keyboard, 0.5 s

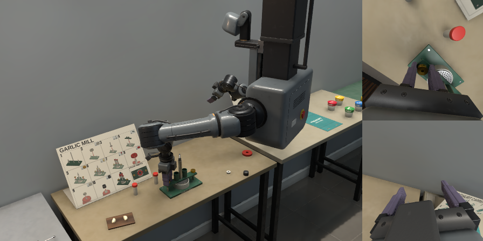R 159 779 1989, -34 58 74, 52 -54 66, 94. L -106 1029 1487, 0 100 1, 34 -1 94, 31. Base. Camera 1919, -2 43 90, 100 4 0

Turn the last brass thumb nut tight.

L> q63
